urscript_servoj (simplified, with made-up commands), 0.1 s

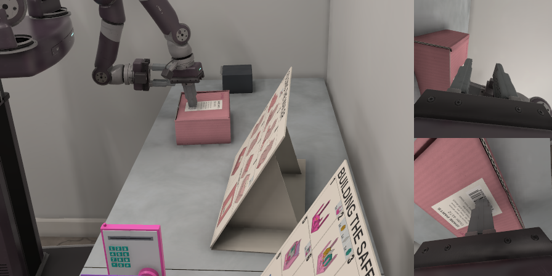R joints -27 52 36 59 -1 24 -40, 499 32 91, 14 6 -99, -92 38 -10, 0. L joints -15 48 85 66 13 -104 -86, 434 139 145, 100 -4 -8, 8 0 100, 40. Torso joints 814. Base. Camera 564 -1489 666, -2 91 -42, 100 -1 -5
right: servoj([-0.4699, 0.9122, 0.6342, 1.0365, -0.0258, 0.4112, -0.6914])
right: rq_move(255)
left: servoj([-0.2667, 0.8306, 1.4895, 1.1462, 0.2318, -1.8091, -1.4987])
left: rq_move(147)
set_torso([0.814])
set_base([0.000, 0.000, 0.0000])

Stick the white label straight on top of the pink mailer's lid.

right: servoj([-0.4674, 0.8863, 0.6383, 1.0545, -0.0235, 0.4149, -0.6961])
left: servoj([-0.2673, 0.8279, 1.4904, 1.1486, 0.2325, -1.8098, -1.4985])
set_base([0.000, 0.000, 0.0001])
